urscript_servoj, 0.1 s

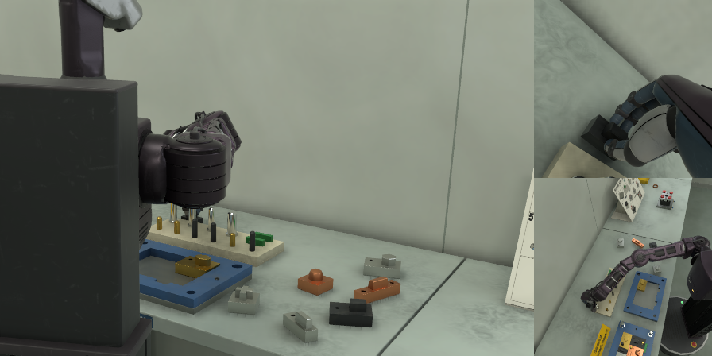R joints 91 -1 -119 42 74 -61 82, 683 -19 857, 0 0 -100, 90 -43 0, 14, tips 12 24 104, 20 51 105, 5 50 105, -8 34 55, -18 32 50. Torso joints 603. Base. Camera -949 -392 1371, 96 11 -25, 13 -99 3
servoj([1.5899, -0.0246, -2.0734, 0.7411, 1.2853, -1.0616, 1.4276])
rq_move(210)
set_thumb([0.012, 0.024, 0.104])
set_index([0.020, 0.051, 0.105])
set_middle([0.005, 0.050, 0.105])
set_ring([-0.008, 0.034, 0.055])
set_little([-0.018, 0.032, 0.050])
set_torso([0.603])
set_base([0.000, 0.000, 0.0000])

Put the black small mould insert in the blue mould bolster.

servoj([1.5896, -0.0267, -2.0729, 0.7391, 1.2857, -1.0622, 1.4271])
rq_move(217)
set_thumb([0.012, 0.022, 0.104])
set_index([0.020, 0.046, 0.105])
set_middle([0.005, 0.048, 0.105])
set_base([0.000, 0.000, 0.0001])
